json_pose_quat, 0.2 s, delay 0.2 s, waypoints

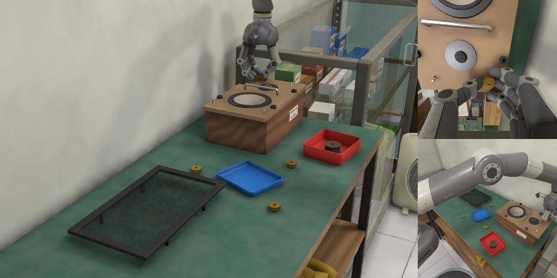R 636 -489 146, 3 0 -100, 97 -25 3, 23, tips 0 -21 175, 30 12 175, 0 25 178, -30 11 175. Base. Camera 379 1218 683, 22 -88 -41, -97 -24 -1
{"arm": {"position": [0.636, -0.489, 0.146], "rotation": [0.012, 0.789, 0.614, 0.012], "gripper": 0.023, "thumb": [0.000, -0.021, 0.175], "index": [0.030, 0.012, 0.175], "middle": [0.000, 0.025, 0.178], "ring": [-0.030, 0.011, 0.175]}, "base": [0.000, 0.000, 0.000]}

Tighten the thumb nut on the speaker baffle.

{"arm": {"position": [0.639, -0.488, 0.146], "rotation": [0.015, 0.905, 0.426, 0.007], "gripper": 0.009, "thumb": [0.000, -0.013, 0.172], "index": [0.030, 0.014, 0.176], "middle": [0.000, 0.015, 0.175], "ring": [-0.030, 0.013, 0.176]}}
